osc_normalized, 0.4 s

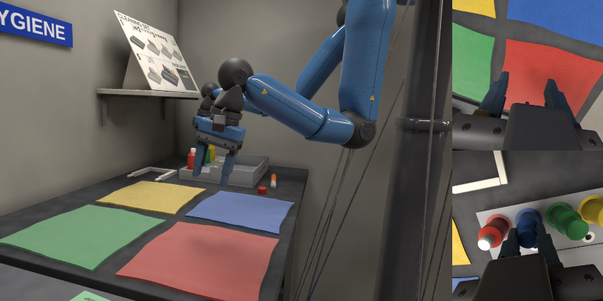R 617 -137 120, 17 0 -99, 0 -100 0, 28. L 378 375 143, 21 0 -98, -98 -1 -21, 56. Base. Camera 149 1000 312, 29 -94 -17, -95 -31 4

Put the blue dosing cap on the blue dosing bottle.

[0.003, 0.002, 0.000, 0.000, 0.000, 0.000, 0.04, 0.000, 0.000, 0.000, 0.000, 0.000, 0.000, -0.19, 0.000, 0.000, 0.000]
